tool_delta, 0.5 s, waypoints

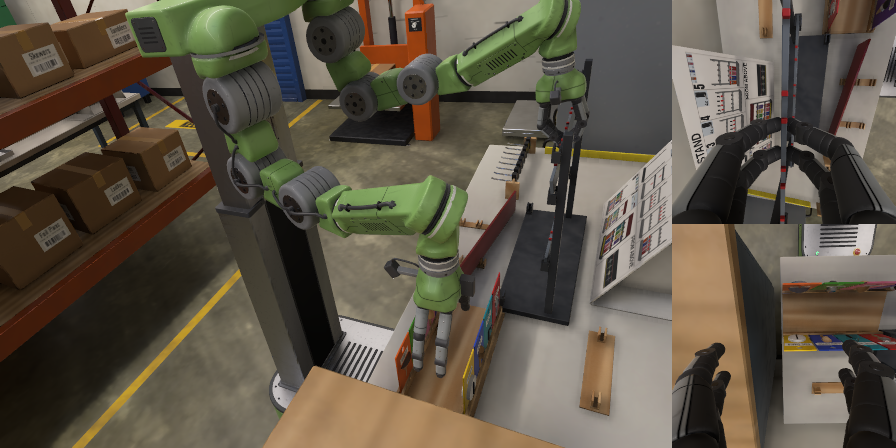R 74 629 551, 0 100 0, 45 0 89, 126, tips 18 -74 147, 18 74 147, -18 74 147, -18 -74 147. L 414 511 948, 14 99 -8, -87 16 46, 0, tips 18 7 146, 18 -8 146, -18 -7 146, -18 8 146. Base. Camera 863, -10 56 82, 99 17 0

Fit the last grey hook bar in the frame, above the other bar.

R500500500 L499500511484500500500t500471481i499540471m499538473r499460470 B500500500
